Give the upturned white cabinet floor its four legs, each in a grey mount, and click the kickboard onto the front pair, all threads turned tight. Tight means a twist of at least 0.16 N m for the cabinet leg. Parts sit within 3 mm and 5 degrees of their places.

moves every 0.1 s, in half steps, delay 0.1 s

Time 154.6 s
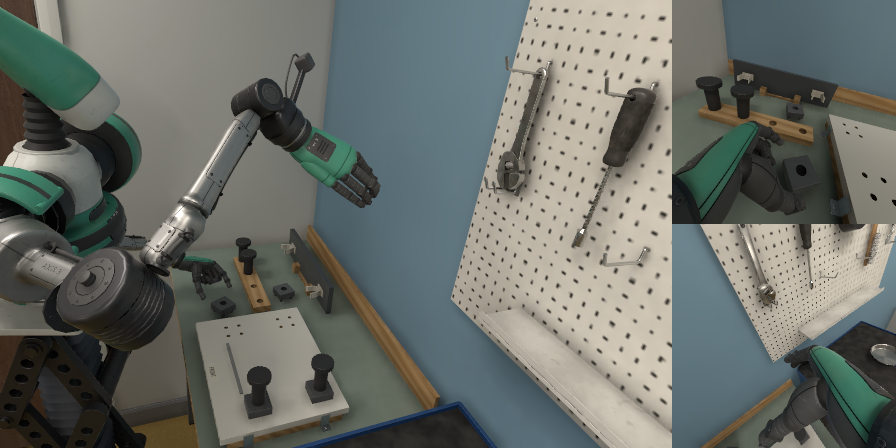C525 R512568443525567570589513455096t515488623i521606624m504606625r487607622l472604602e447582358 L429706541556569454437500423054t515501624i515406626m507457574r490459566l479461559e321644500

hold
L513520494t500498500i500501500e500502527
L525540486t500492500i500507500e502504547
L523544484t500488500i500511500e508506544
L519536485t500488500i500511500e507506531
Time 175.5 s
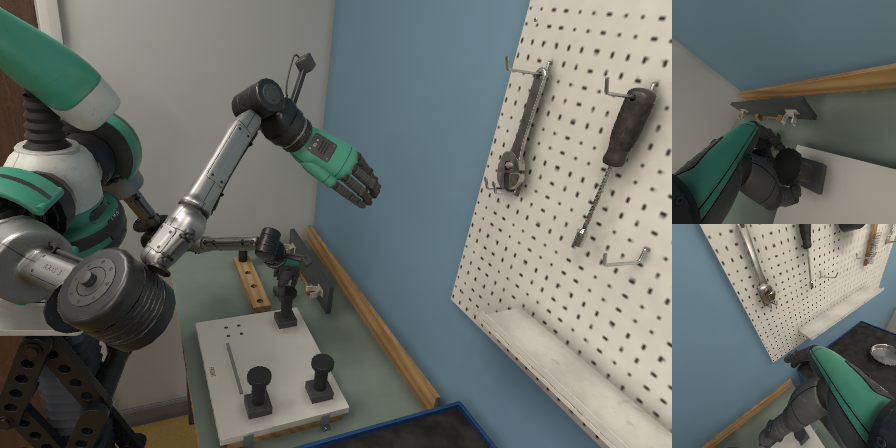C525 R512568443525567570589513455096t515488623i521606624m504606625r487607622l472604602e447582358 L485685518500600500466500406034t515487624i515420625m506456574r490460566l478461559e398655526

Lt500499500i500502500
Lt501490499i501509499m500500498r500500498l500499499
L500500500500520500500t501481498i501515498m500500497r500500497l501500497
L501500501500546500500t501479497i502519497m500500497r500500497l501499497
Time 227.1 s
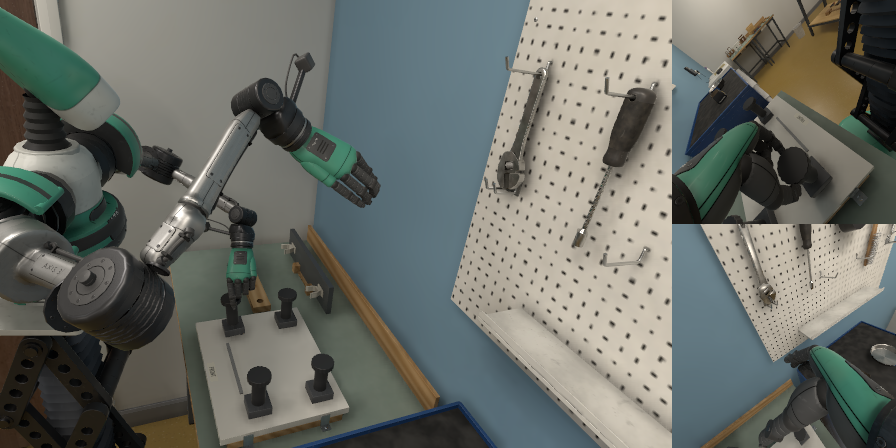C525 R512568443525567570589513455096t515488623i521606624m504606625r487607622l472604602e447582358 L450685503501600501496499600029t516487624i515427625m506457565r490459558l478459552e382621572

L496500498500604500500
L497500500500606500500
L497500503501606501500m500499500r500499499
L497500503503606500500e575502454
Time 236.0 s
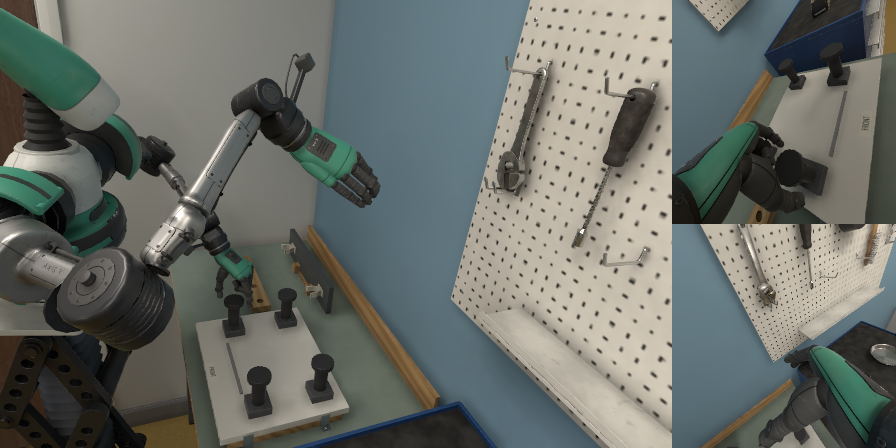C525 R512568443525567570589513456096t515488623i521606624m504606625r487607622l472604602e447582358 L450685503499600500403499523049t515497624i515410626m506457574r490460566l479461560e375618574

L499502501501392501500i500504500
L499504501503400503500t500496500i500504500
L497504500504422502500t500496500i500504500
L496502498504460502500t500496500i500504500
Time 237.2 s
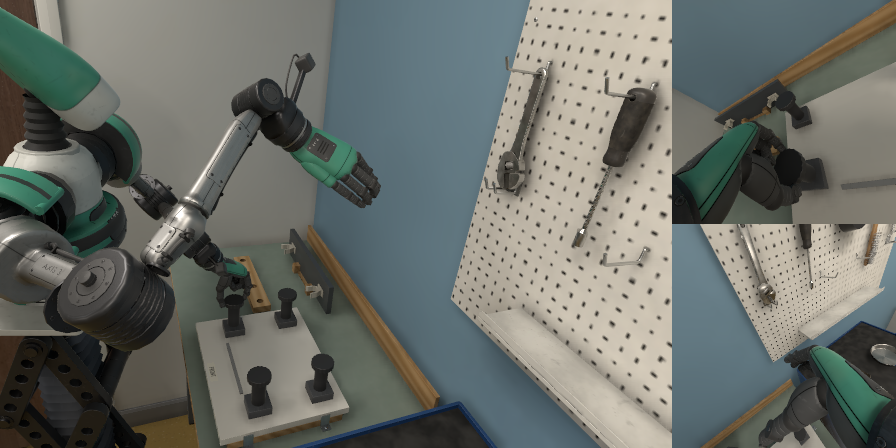C525 R512568443525567570589513455096t515488623i521606624m504606625r487607622l472604602e447582358 L450685504500600500421500438032t516487624i515422625m506457573r490460565l479461559e382641558

L503496497497602500500t501478497i502521496m500500497r500500497l501499497
L503496497497610500500m500500497r500500497
L502498496497612500500m500500497r500500497l500500498
L502498496499602499500e501424531
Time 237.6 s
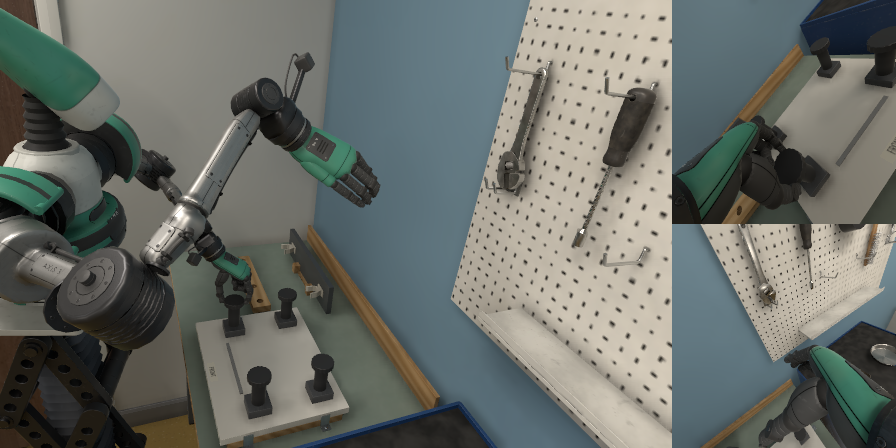C525 R512568443525567570589513455096t515488623i521606624m504606625r487607622l472604602e447582358 L451686503499600501400499506031t516485624i515423625m506457569r490460561l479460555e376623572

L502496496497588497500m500500497r500500497l500500498e516438521
L500496497496580498500e524454511
L500498500497576500500t500479496m500500497r500499498l500499498
L500498500497574500500
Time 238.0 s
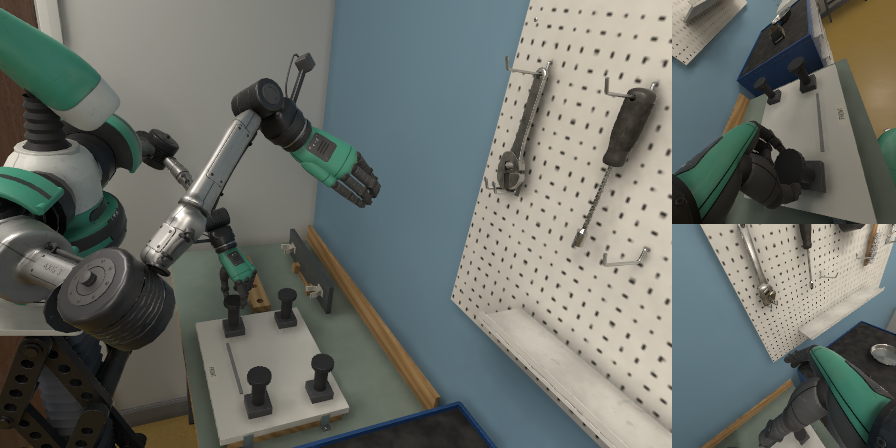C525 R512568443525567570589513455096t515488623i521606624m504606625r487607622l472604602e447582358 L450686503499600501427498568031t516485624i515423625m506457566r491460558l479460553e379610577

L500498497497576500500
L500498497497588500500m500499499r499499499l500499499
L497498497497600500500
L497498497496608498500e569528469
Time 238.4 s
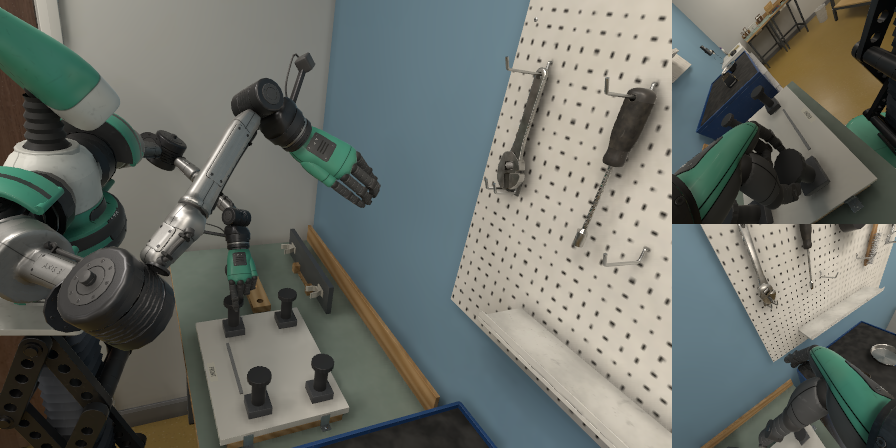C525 R512568443525567570589513455096t515488623i521606624m504606625r487607622l472604602e447582358 L450686503499600501477498597031t516485624i515423625m506456564r490459557l478459552e386612575

L497500497499612499500m500499499r500498499
L497500500500612500500
L496500501500612500500
L494500500500612500500e578502449
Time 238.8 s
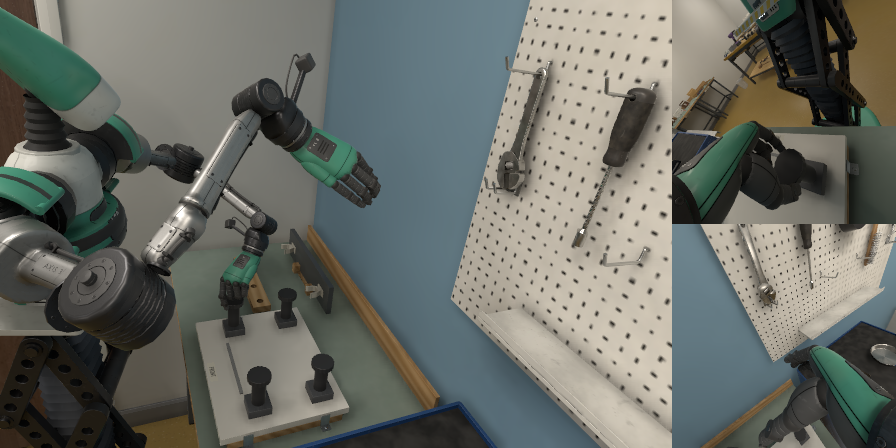C525 R512568443525567569589513455096t515488623i521606624m504606625r487607622l472604602e447582358 L450686503500600500555499583032t515486624i515423625m506455563r490457556l478458551e401617567

L496502501501610501500
L494502503501600501500e559494455
L494502503501586501500t500483497i502516497
L500500503503554500500t500493499i501506499
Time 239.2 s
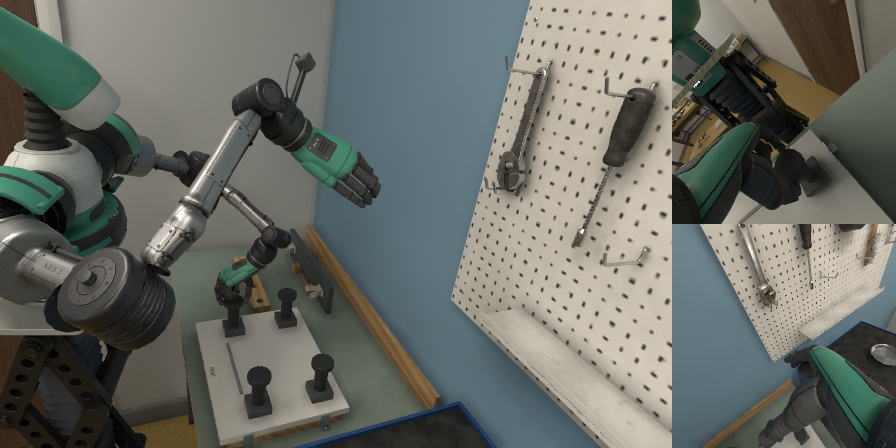C525 R512568443525567570589513455096t515488623i521606624m504606625r487607622l472604602e447582358 L449686503500600499598500519032t515486624i515424625m506455562r490457556l478458551e415617557

L504500502503516500500t501500500i500499500
L503500503501472501500t500501500i500499500
L500498503501436501500t500502500i500499500
L501498501500412500500t500502500i500498500
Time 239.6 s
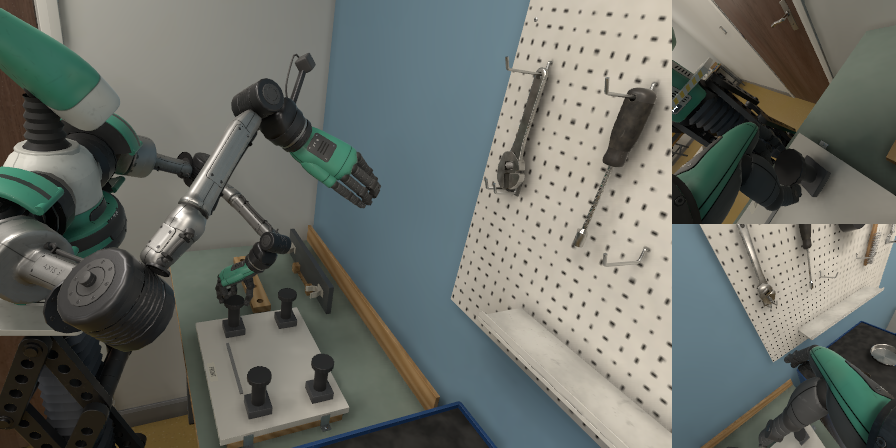C525 R512568443525567570589513455096t515488623i521606624m504606625r487607622l472604602e447582358 L450686504500600500600500504035t515488624i515421625m506455562r490457556l478458551e418618555

L500498500500398500500t501504500i500494500m500500501r500500501l500500501e444494548
L500498500500390500500t500509500i500489500m500501505r500502504l501502503
L500496497500388500500t500507500m500502507r500501503l500501503
L500496497500390500500m500502508r500502506l500502505
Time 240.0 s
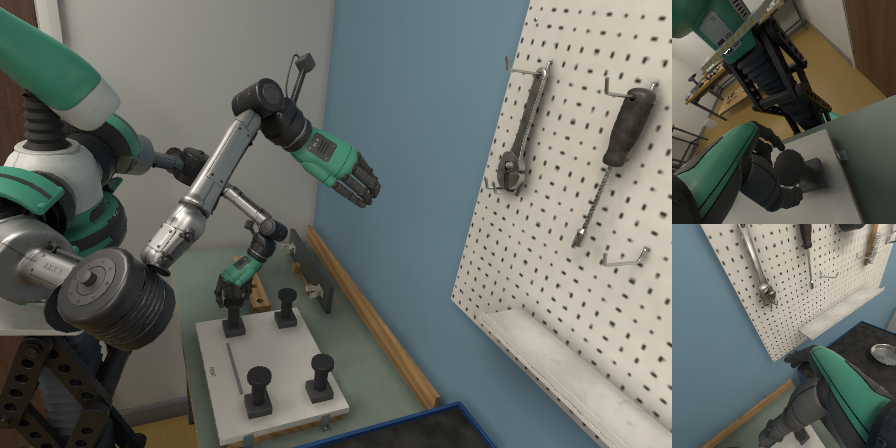C525 R512568443525567570589513456096t515488623i521606624m504606625r487607622l472604602e447582358 L450686504500600501571500570043t515493624i515415625m506455564r490458557l478459552e406617564

L501496499500390500500m500500506l500501503
L501498499499392499500r500500504l500500503e424466539
L500498500499396499500m500499502r500500502l501500502
L500498500500406500500r500500502
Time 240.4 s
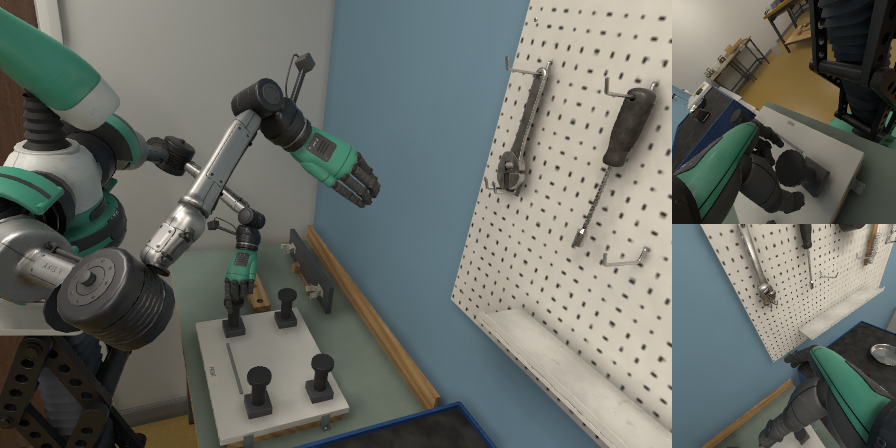C525 R512568443525567570589513456096t515488623i521606624m504606625r487607622l472604602e447582358 L450686503499600501497499600049t515497624i515410625m506456573r490460563l478460557e390612574

L500498500500418500500m500500501r500500502l500500501
L500498497499424499500l500500501
L500500497499424499500e466514501
L500500500500422500500e468536494
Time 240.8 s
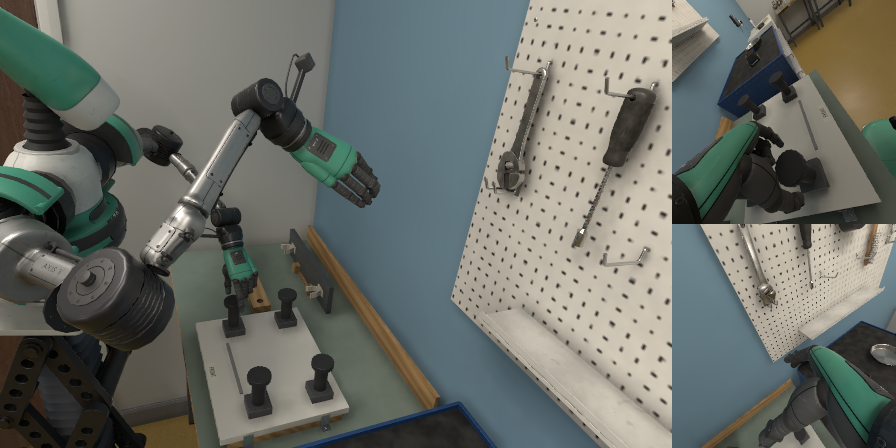C525 R512568443525567570589513456096t515488623i521606624m504606625r487607622l472604602e447582358 L450685503499600501438499578049t515497624i515410625m506456574r490460566l478460559e380608577

L500500503501418501500e471550489
L500500503503406500500
L498502504501394499500t500496500i500503500
L499502501501390499500t500494500i500505500
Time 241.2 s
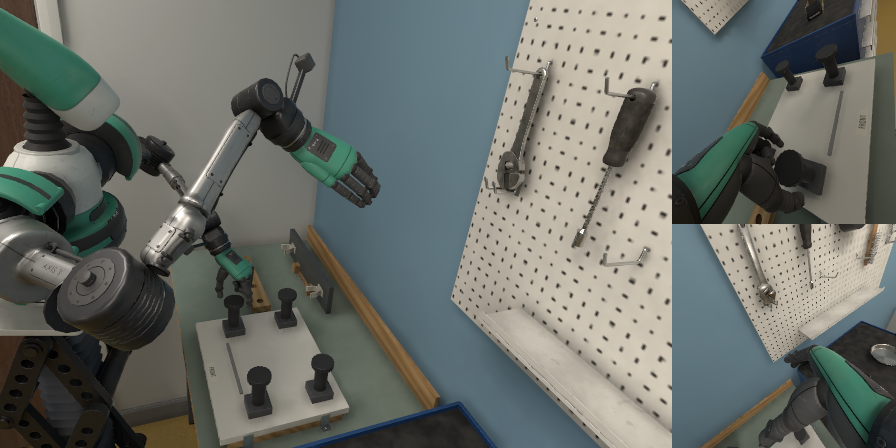C525 R512568443525567570589513456096t515488623i521606624m504606625r487607622l472604602e447582358 L450685503498600500404498527049t515497624i515410625m506456574r490459566l479460559e375618575

L497502500503390500500t500494500i500505500
L497504500504400502500t500495500i500505500
L499504501503416503500t500495500i500505500
L497502500501450501500t500495500i500505500
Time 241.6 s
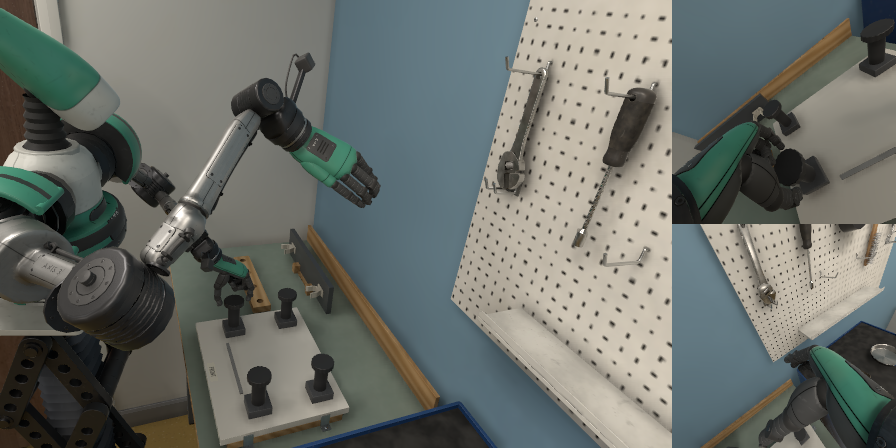C525 R512568443525567570589513455096t515488623i521606624m504606625r487607622l472604602e447582358 L450686504500600499413500450040t515491624i515415625m506456574r490459566l479460559e379638562

L499502499501482501500i500505500e515514484
Lt500497500i500505500
L499500501501500501500t500501500i500505500
Lt501494500i501506500r500500499
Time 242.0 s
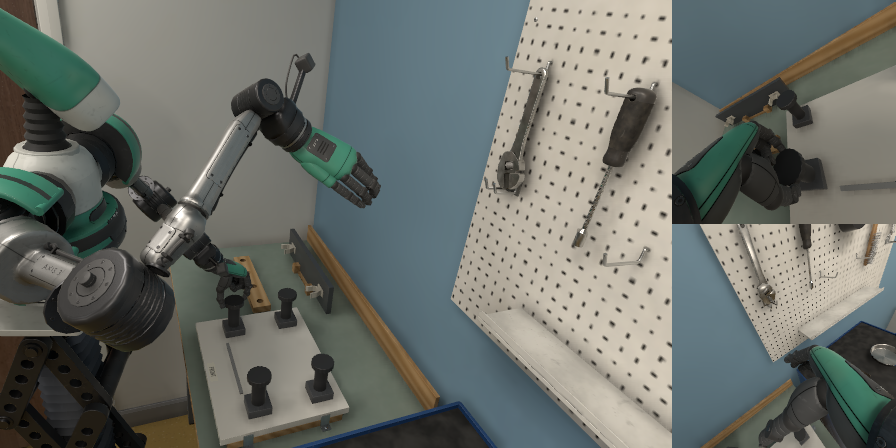C525 R512568443525567570589513455096t515488623i521606624m504606625r487607622l472604602e447582358 L450686504500600500427500432033t515487624i515421625m506456574r490459566l479460559e382644556

L500500500501508501500t501485498i502513498m500500497r500500497l500500498
L501500499500546500500t501478497i502518497l501500497
L504498499499586499500i502519496m500500497r500500497
L503498500500606500500t501478497i502521496m500500497r500500497l501499498
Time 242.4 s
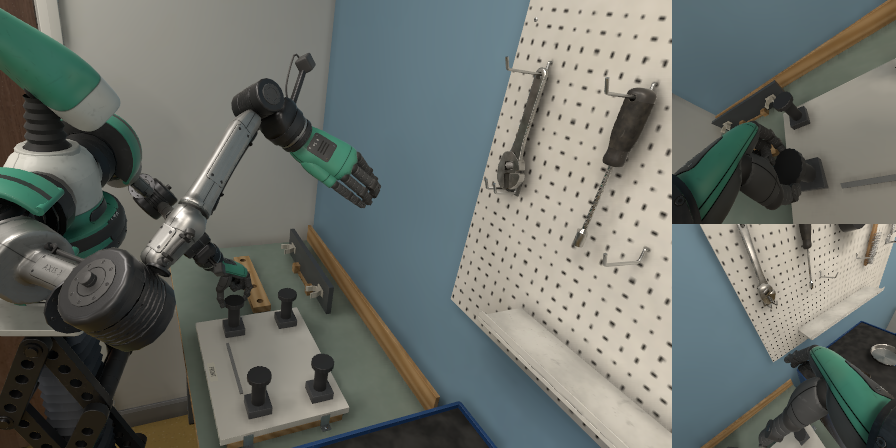C525 R512568443525567570589513456096t515488623i521606624m504606625r487607622l472604602e447582358 L451686504500600500418500443031t515486624i515423625m506456572r490459563l479460557e380640559

L503498500499610499500t501478496m500500497r500500497l500500498
L502498496497610500500m500500497r500500497l500500498
L503498494497608500500e500414538
L503496494497598500500m500500497r500499497l500499498
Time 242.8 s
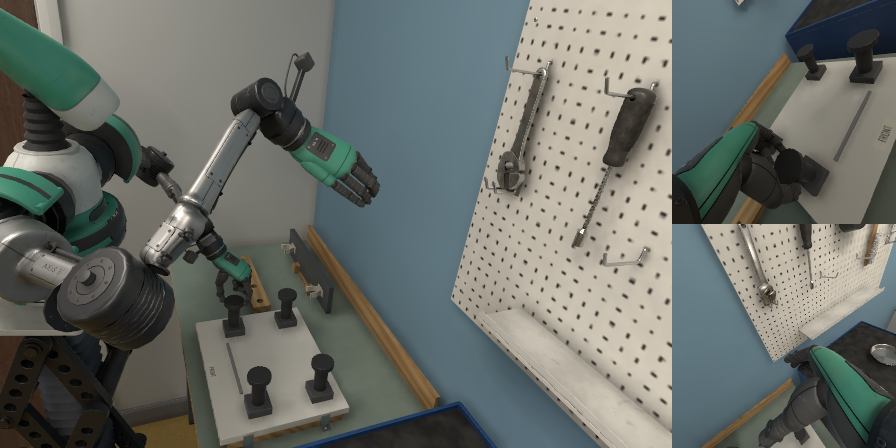C525 R512568443525567570589513456096t515488623i521606624m504606625r487607622l472604602e447582358 L451686503499600501402498519030t515485624i515423625m506456568r490460560l479460555e375621573

L501496499497584497500
L500496497497578497500m500500497l500499498
L500496497496578498500r499499498
L500498497497580500500
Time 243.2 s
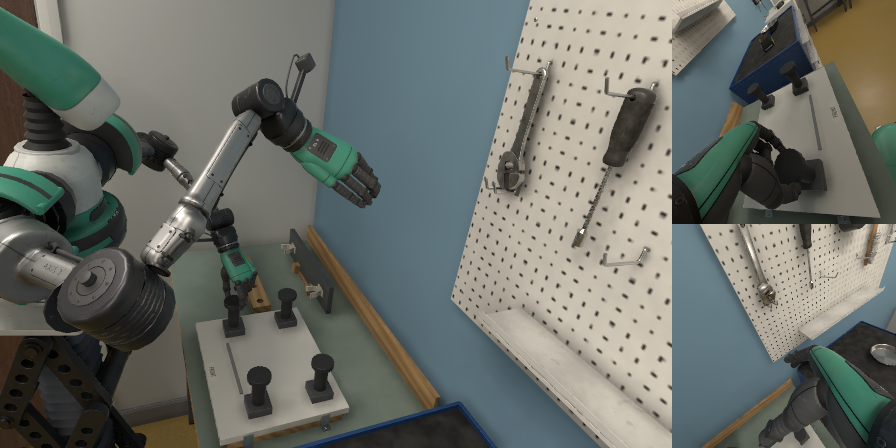C525 R512568443525567570589513455096t515488623i521606624m504606625r487607622l472604602e447582358 L450686503499600502435498576030t515485624i515423625m506456565r490459557l478459552e378612576

L500498497497586500500m500499499r499499499l500499499
L499498496497598500500
L499498496497594500500
L497500497497574500500
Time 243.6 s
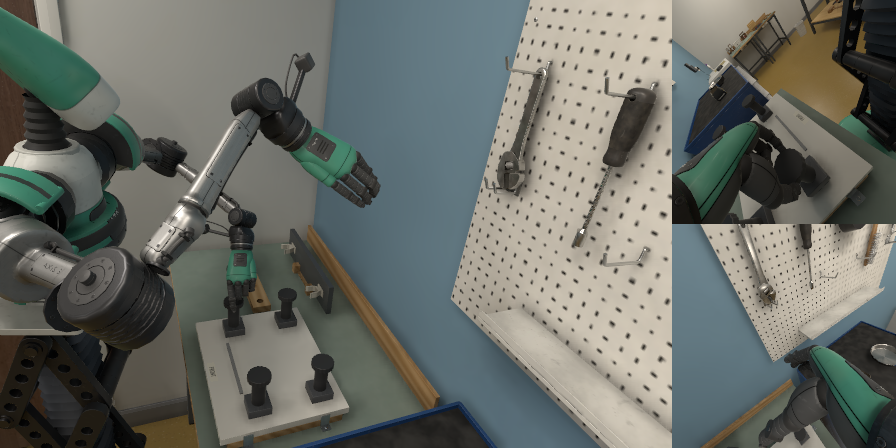C525 R512568443525567569589513455096t515488623i521606624m504606625r487607622l472604602e447582358 L450686503500600501494499600031t515485624i515423625m506455563r490458556l478458551e387616573

L496500498497556500500
L496500498499550501500
L496500498499548501500e539506481
L494500500500548500500
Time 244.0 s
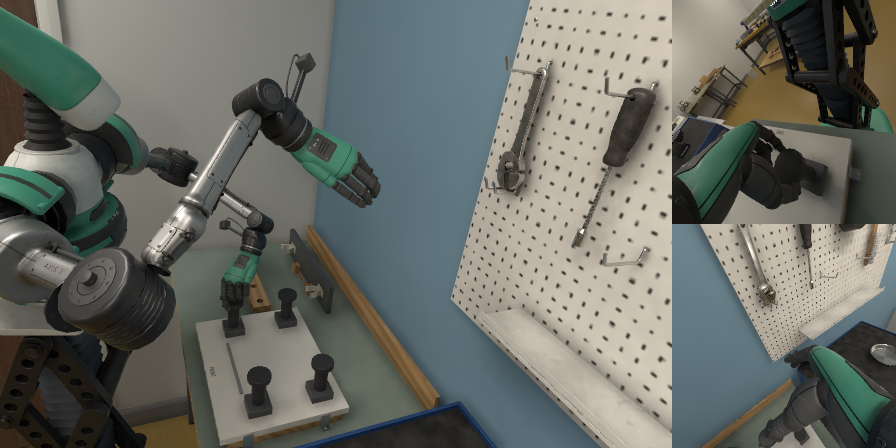C525 R512568443525567570589513455096t515488623i521606624m504606625r487607622l472604602e447582358 L450687503500600500540500592031t515485624i515423625m506455563r489458556l478458551e396621568

L494502500500548500500
L496502498500548503500
L494502500500548503500
L496500501501548501500e535498479
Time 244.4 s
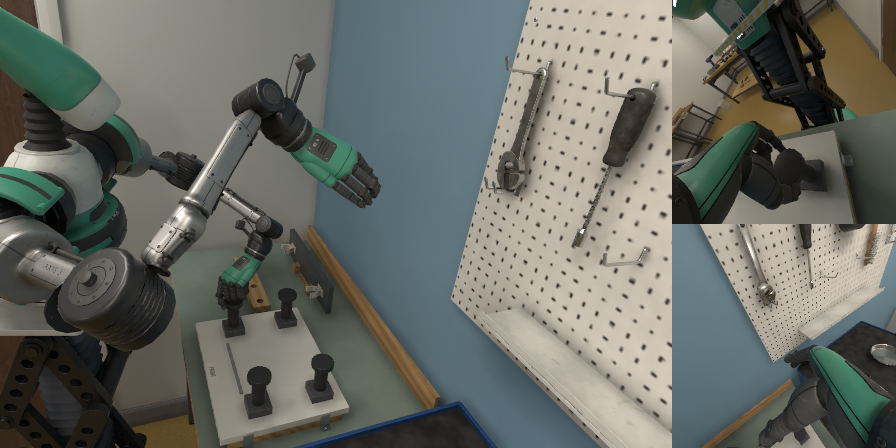C525 R512568443525567570589513455096t515488623i521606624m504606625r487607622l472604602e447582358 L450687503500600500569500572031t515485624i515423625m506455563r489458556l478458551e403622564

L496502501500548500500
L496502501499548501500
L496500501500548503500t498479496r500499500
L496502501501548501500
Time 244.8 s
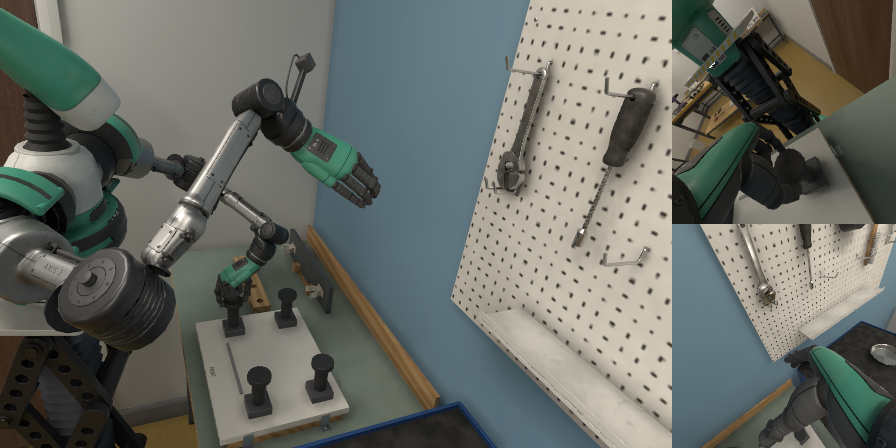C525 R512568443525567570589513455096t515488623i521606624m504606625r487607622l472604602e447582358 L449687503501600500590499544031t518485624i514423625m506455563r489458556l478458551e410622560

L496502501501542501500
L496502501501530501500
L497502503500520503500t495479496
L497500503500518503500
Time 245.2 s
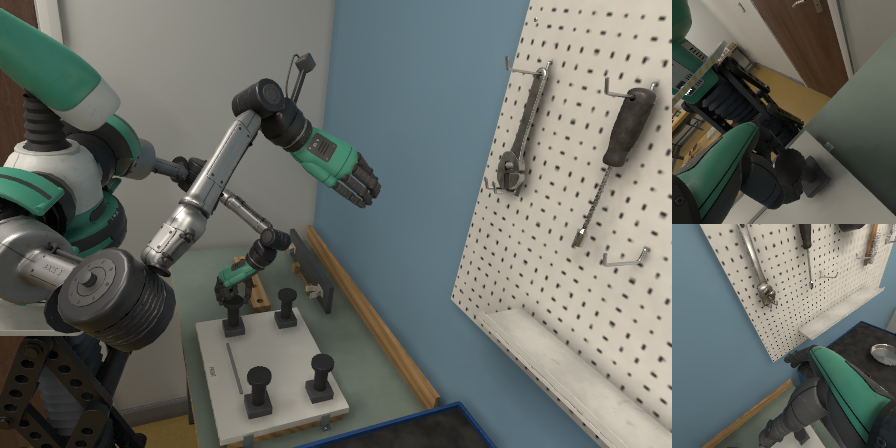C525 R512568443525567570589513455096t515488623i521606624m504606625r487607622l472604602e447582358 L449687504501600500599499516031t519485624i514424625m506455563r490457556l478458551e414622556

L497500503501518501500t492479496e510494493
L500500500500494500500
hold
hold
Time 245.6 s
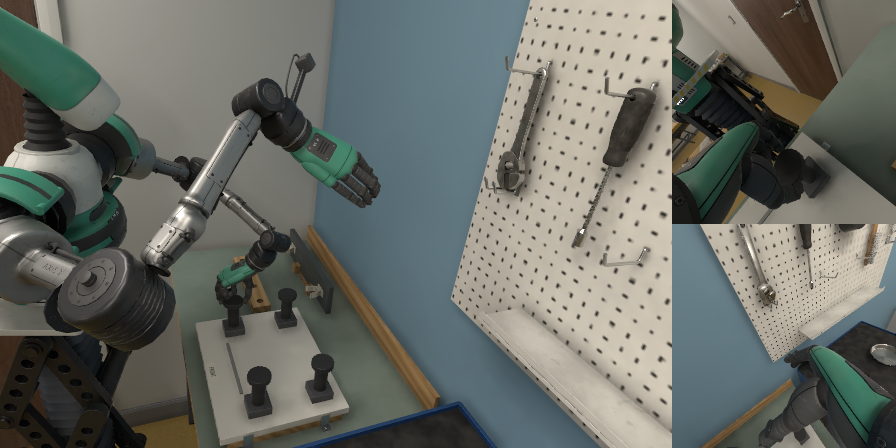C525 R512568443525567570589513456096t515488623i521606624m504606625r487607622l472604602e447582358 L449687504500600500599500511031t519485624i514423625m506455563r490457556l478458551e415621556

hold
hold
L501500499t496488498i503512498
L503500500t499499500i500501500
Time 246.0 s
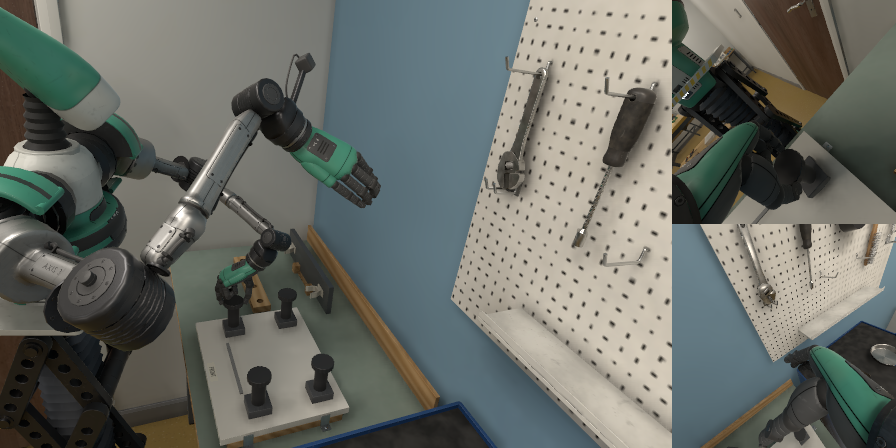C525 R512568443525567570589513455096t515488623i521606624m504606625r487607622l472604602e447582358 L449687504500600500599500514031t517485624i514423625m506455563r490457556l478458551e414621556

L503500500t500501500i500499500
Lt500502500i500499500
Lt499502500i500499500
L500494500t499502500i500498500
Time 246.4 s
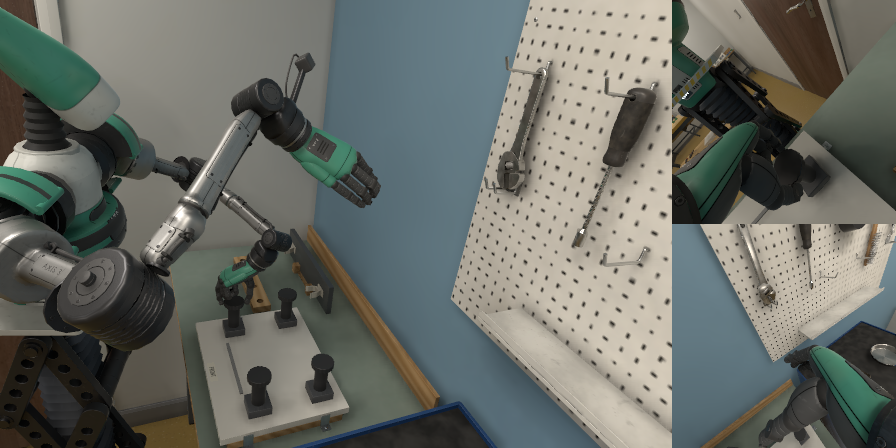C525 R512568443525567570589513455096t515488623i521606624m504606625r487607622l472604602e447582358 L450687504500600500599500513034t518488624i514421625m506455563r490457556l478458551e415621555

L500472500t499507500i501492500m500501504r500501502l500501501
L499448501t499512500i501487500m500500506r500500504l501502505
L499446501t499511500i501488500m500500506r500501504l500501503e505468514
L500458500t499506500m500500506r500502506l501502505e507470510
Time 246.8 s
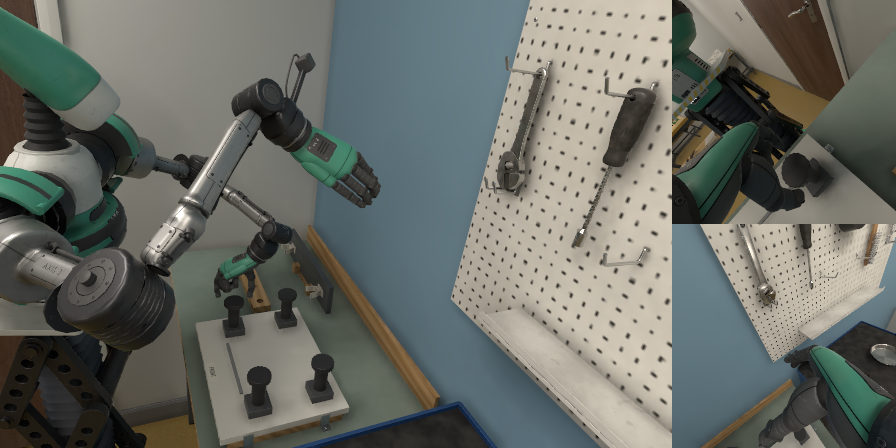C525 R512568443525567570589513456096t515488623i521606624m504606625r487607622l472604602e447582358 L450679504500600500599500513049t517497624i514410626m506456568r490458559l478460554e415620557

L500478500t499502500m500501505l501501504
Lr500501504l501501504
L500500500
Lm500500501r500500502
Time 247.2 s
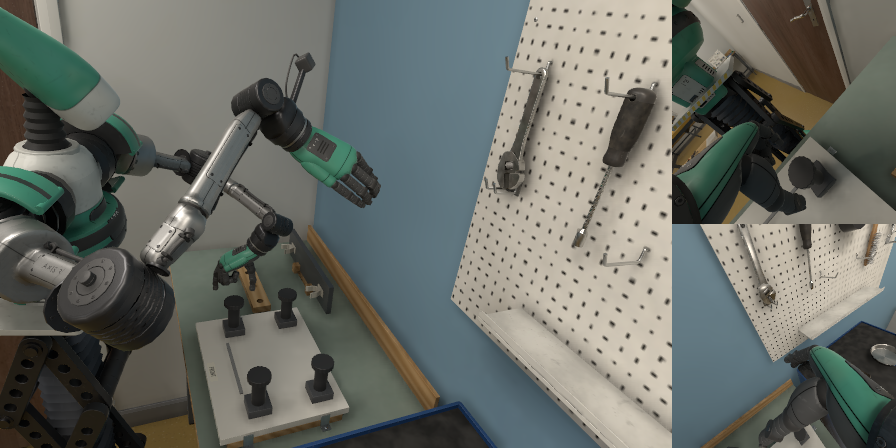C525 R512568443525567570589513456096t515488623i521606624m504606625r487607622l472604602e447582358 L450675504500600500599500513054t515501624i515406626m506457573r490460565l479461559e416616558

hold
Lt500501500i501498500m500500505r500500502
Lt500505500i503494500m499497521r500502512l501501504
Lt500509499i505491499m498475542r498488541l501499526
Lt500509499i505491499m498452543r497459552l497476546
Lt500506499m499444526r497436538l491442538
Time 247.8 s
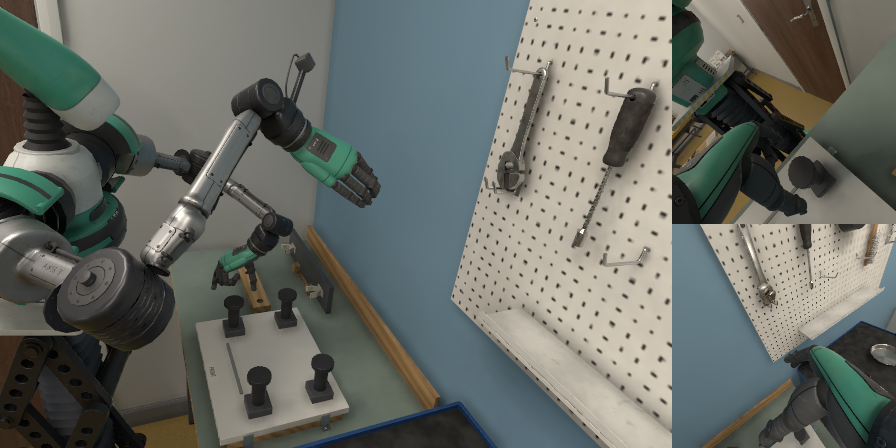C525 R512568443525567570589513455096t515488623i521606624m504606625r487607622l472604602e447582358 L450676504500600500599500513065t515506624i518400625m505452600r490461585l480463569e416616558

Lm500467508r500453514l493442516
Lm500482500r501474500l497461496
Lr500489498l500485494
L503500503500498500500t500498500i500507501m500502499r500500499l501509504
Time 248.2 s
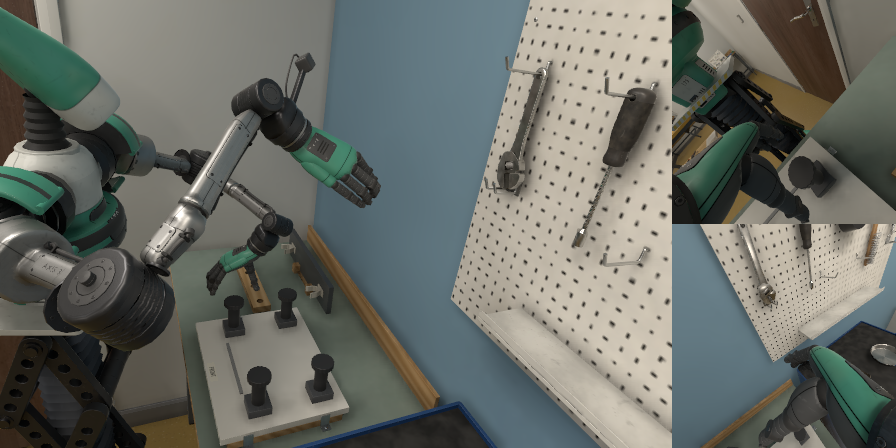C525 R512568443525567570589513455096t515488623i521606624m504606625r487607622l472604602e447582358 L450676504500600500599500513096t515512623i521394624m504398626r488400623l472402606e416616558

L512500519500478500500t500493501i500512501m500511499r500509499l500510504
L521502538500456500500t500488501i500515501m500512500r500511500l500509504
L530504554500440500500t500485501i500512500m500512500r500511500l500508501
L535506563500430500500t500487500i500512500m500512500r500512500l500508501
